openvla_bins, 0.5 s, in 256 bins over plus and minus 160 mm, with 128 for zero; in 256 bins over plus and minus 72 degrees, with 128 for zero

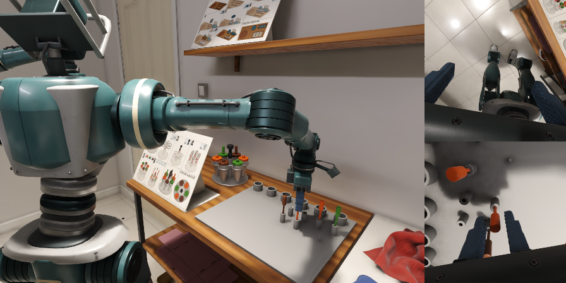R 277 201 766, 0 95 30, -33 28 -90, 27. L -528 -133 907, 1 96 28, 100 2 -8, 110. Base. Camera 511, -1 -96 -28

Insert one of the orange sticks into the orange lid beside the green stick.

128 128 128 128 128 128 0 128 128 128 128 128 128 255 128 128 128
